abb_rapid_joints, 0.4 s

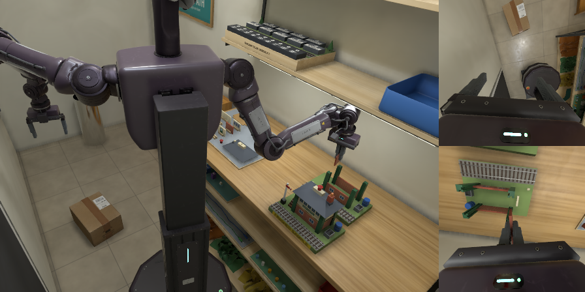R joints -19 21 86 90 56 -113 102, -26 -686 176, -1 -10 -100, 87 49 -6, 4. L joints -49 121 12 95 -48 17 119, 436 461 174, 0 0 -100, 0 -100 0, 110. Torso joints 860. Base. Camera -814 142 941, 76 -28 -59, -31 -95 5
T_ROB_R: MoveAbsJ [-18.6,20.6,86.3,89.5,56.5,-112.7,101.6], vmax, fine, tool0;
T_ROB_R: g_MoveTo 4.2;
T_ROB_L: MoveAbsJ [-48.6,121.2,12.4,95.1,-48.0,16.7,118.5], vmax, fine, tool0;
T_ROB_L: g_MoveTo 110.0;
Set_torso [860.5];
Set_base [0.0,0.0,0.0];

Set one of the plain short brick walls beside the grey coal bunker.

T_ROB_R: MoveAbsJ [-20.8,28.0,100.0,73.4,54.3,-109.0,99.7], vmax, fine, tool0;
T_ROB_R: g_MoveTo 0.2;
T_ROB_L: MoveAbsJ [-48.7,121.3,12.4,95.1,-48.0,16.8,118.5], vmax, fine, tool0;
Set_base [0.1,0.0,0.0];
